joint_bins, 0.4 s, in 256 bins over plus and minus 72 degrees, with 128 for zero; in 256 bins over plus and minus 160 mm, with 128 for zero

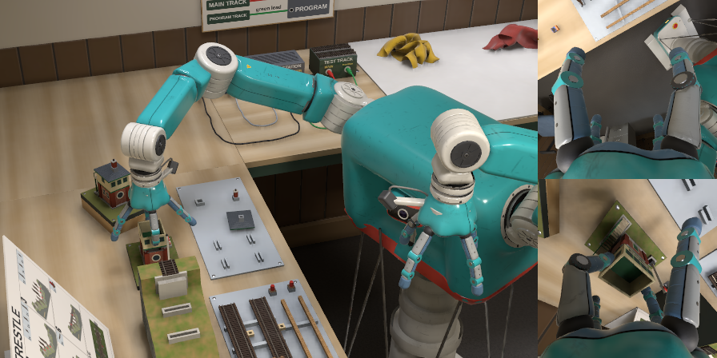R joints 111 58 -100 74 115 -84 -35, 571 -284 892, -1 -1 -100, 35 94 -1, 52, tips 0 -32 123, 85 0 118, 0 33 123, -77 0 122. L joints 156 75 -120 86 -45 105 -56, 412 325 1132, 0 0 -100, 0 -100 0, 126, tips 0 73 123, 73 0 123, 0 -73 123, -73 0 123. Torso joints 278. Base. Camera 1197 927 1919, -51 -66 -56, -80 60 1

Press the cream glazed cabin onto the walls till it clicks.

127 129 128 131 127 130 129 75 128 128 128 128 128 128 128 128 128 128 128 128 128 128 128 128 128 128 128 255 128 128 128 128 128 128 128 128 128 128 128 128 128 128 128 128
